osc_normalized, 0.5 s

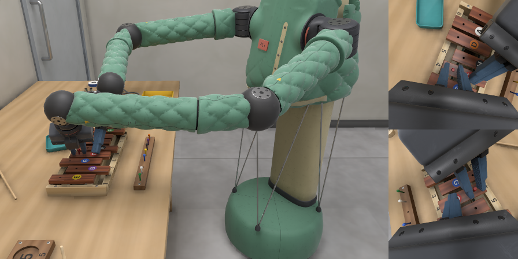R 945 53 59, 49 44 -75, 67 -74 0, 0. L 989 25 59, -20 -45 -87, -91 41 0, 20. Camera 1201 942 567, -51 -73 -45, -82 57 0

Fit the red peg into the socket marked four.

[0.000, 0.000, 0.000, 0.000, 0.000, 0.000, 1.00, 0.001, -0.001, 0.075, 0.000, 0.000, 0.000, 0.64]
